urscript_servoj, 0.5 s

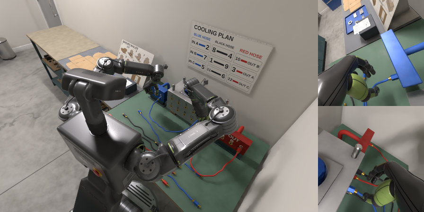R joints 114 30 -115 89 -85 103 -22, 511 -233 192, 12 11 -99, -25 -96 -14, 31, tips 15 24 125, 24 69 125, 6 70 126, -10 41 66, -22 40 59. L joints 105 18 -109 76 -89 96 -33, 559 130 163, 9 -26 -96, 2 -97 26, 31, tips 15 -24 125, 24 -69 125, 6 -69 125, -10 -40 66, -21 -39 59. Torso joints 448. Base. Camera -177 -389 922, 60 39 -70, 56 -83 2
servoj([1.9820, 0.5320, -2.0151, 1.5513, -1.4811, 1.8009, -0.3839]) # right
rq_move(173) # right
set_thumb([0.015, 0.024, 0.125]) # right
set_index([0.024, 0.069, 0.125]) # right
set_middle([0.006, 0.070, 0.126]) # right
set_ring([-0.010, 0.041, 0.066]) # right
set_little([-0.022, 0.040, 0.059]) # right
servoj([1.8339, 0.3212, -1.8968, 1.3268, -1.5465, 1.6815, -0.5679]) # left
rq_move(174) # left
set_thumb([0.015, -0.024, 0.125]) # left
set_index([0.024, -0.069, 0.125]) # left
set_middle([0.006, -0.069, 0.125]) # left
set_ring([-0.010, -0.040, 0.066]) # left
set_little([-0.021, -0.039, 0.059]) # left
set_torso([0.448])
set_base([0.000, 0.000, 0.0000])

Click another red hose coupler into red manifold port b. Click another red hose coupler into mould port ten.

servoj([2.0075, 0.5725, -2.0193, 1.6214, -1.4990, 1.7993, -0.3395]) # right
set_index([0.024, 0.070, 0.125]) # right
set_little([-0.021, 0.040, 0.059]) # right
servoj([1.9394, 0.2815, -1.9597, 1.3302, -1.3949, 1.8037, -0.4087]) # left
rq_move(173) # left
set_thumb([0.015, -0.023, 0.124]) # left
set_index([0.024, -0.070, 0.125]) # left
set_middle([0.006, -0.070, 0.125]) # left
set_ring([-0.010, -0.041, 0.067]) # left
set_base([0.000, 0.000, 0.0001])
